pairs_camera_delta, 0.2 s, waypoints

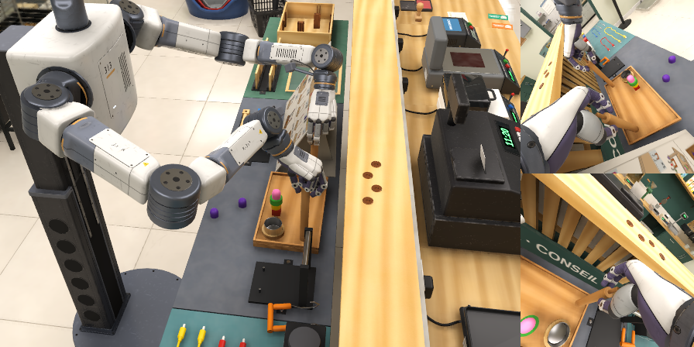R 115 40 1341, 2 77 63, 98 12 -17, 22, tips 15 29 124, 24 66 125, 7 66 125, -10 41 58, -22 40 53. L 157 -105 1515, 2 76 64, 18 -64 75, 24, tips 16 -28 124, 24 -66 125, 6 -66 125, -10 -40 59, -22 -40 53. Camera 1887, -2 -77 -64

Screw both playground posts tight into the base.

R: position x=+0 y=+0 z=-1 rotation rx=-0.4 ry=-20.1 rz=-16.4 grip=+3 thumb thumb_x=+0 thumb_y=-2 thumb_z=+0 index index_x=+0 index_y=+0 index_z=+0 middle middle_x=+0 middle_y=+0 middle_z=+0 ring ring_x=+0 ring_y=-1 ring_z=+4 little little_x=+1 little_y=+0 little_z=+3 | L: position x=+0 y=+0 z=-1 rotation rx=-0.9 ry=-20.1 rz=-17.0 grip=+2 thumb thumb_x=+0 thumb_y=+0 thumb_z=+0 index index_x=+0 index_y=+0 index_z=+0 middle middle_x=+0 middle_y=-1 middle_z=+0 ring ring_x=+0 ring_y=+1 ring_z=+4 little little_x=+1 little_y=+1 little_z=+4
